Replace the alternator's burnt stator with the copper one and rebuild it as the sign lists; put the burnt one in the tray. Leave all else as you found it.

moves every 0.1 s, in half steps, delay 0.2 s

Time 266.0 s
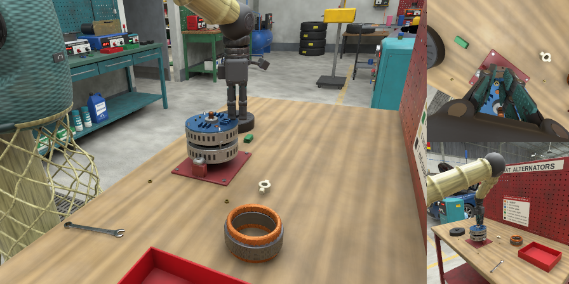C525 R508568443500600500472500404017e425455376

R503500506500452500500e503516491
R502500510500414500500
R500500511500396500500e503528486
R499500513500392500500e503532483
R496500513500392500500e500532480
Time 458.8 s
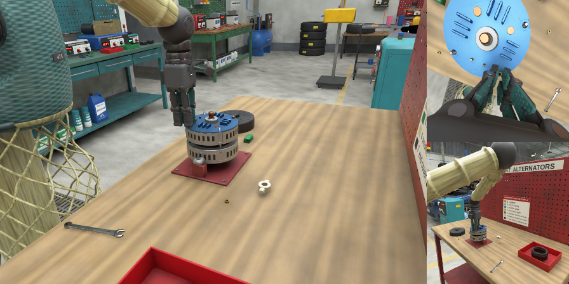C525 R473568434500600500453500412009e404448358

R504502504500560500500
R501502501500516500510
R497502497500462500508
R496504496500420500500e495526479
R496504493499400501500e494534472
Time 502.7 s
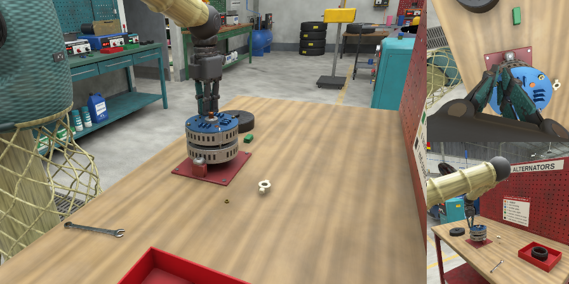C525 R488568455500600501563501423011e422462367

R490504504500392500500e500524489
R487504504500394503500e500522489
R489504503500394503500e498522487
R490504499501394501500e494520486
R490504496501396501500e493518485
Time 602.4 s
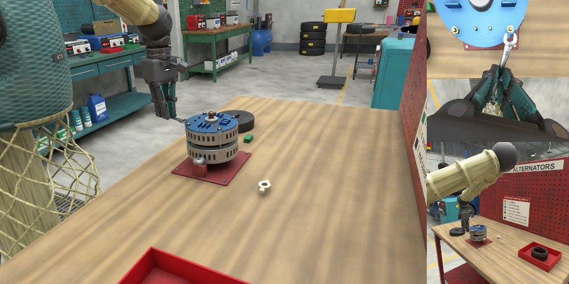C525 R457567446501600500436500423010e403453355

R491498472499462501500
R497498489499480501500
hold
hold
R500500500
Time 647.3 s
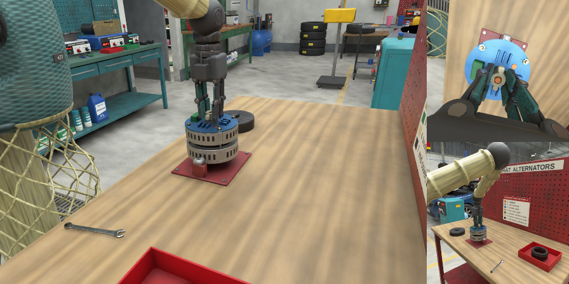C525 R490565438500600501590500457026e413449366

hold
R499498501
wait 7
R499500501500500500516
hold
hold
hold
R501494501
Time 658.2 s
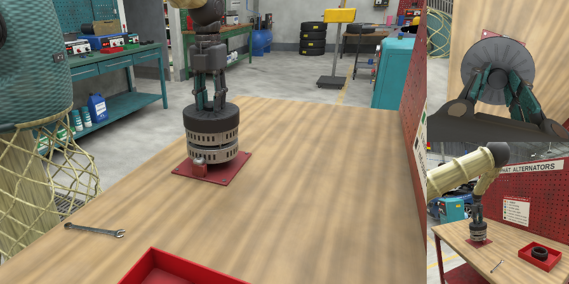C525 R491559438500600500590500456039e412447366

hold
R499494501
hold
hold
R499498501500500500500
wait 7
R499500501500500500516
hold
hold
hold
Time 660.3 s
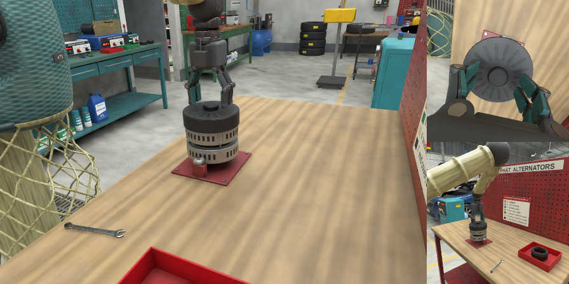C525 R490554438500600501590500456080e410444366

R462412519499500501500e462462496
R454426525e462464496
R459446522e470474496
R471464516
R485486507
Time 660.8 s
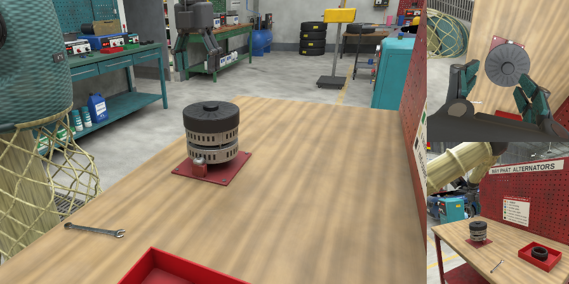C525 R482534443500600500590500456080e401437365

R497496503
hold
hold
hold
hold
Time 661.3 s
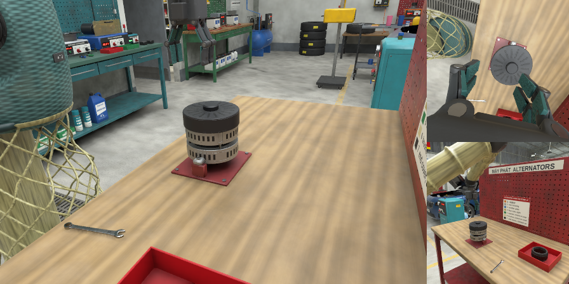C525 R479531444499600500590501456080e399434364

hold
hold
hold
hold
hold
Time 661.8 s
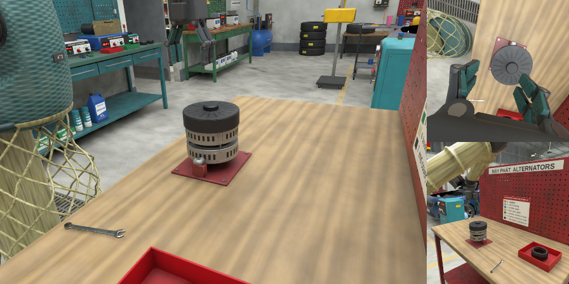C525 R479531444499600500590501456080e399434364

hold
hold
hold
hold
hold
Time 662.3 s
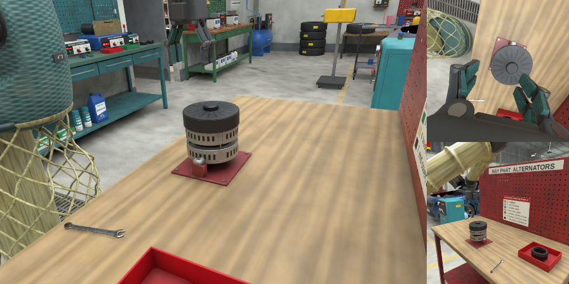C525 R479531444499600500590501456080e399434364

done
